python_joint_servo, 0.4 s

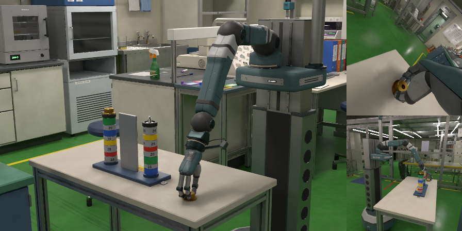R joints -14 75 73 -5 0, 705 177 19, 0 0 -100, 97 24 0, 28, tips 15 24 124, 21 66 125, 4 68 125. Torso joints 737. Base. Camera 1730 1159 593, -68 -70 -22, -72 70 -1
arm.servo_j([-0.244, 1.317, 1.272, -0.090, -0.002])
arm.gripper.move(0.028)
arm.move_thumb(0.015, 0.024, 0.124)
arm.move_index(0.021, 0.066, 0.125)
arm.move_middle(0.004, 0.068, 0.125)
torso.move(0.737)
base.move(0.000, 0.000, 0.000)

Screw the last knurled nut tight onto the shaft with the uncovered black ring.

arm.servo_j([-0.244, 1.291, 1.293, -0.086, -0.002])
arm.gripper.move(0.012)
arm.move_thumb(0.016, 0.035, 0.122)
arm.move_index(0.021, 0.060, 0.124)
arm.move_middle(0.004, 0.065, 0.124)
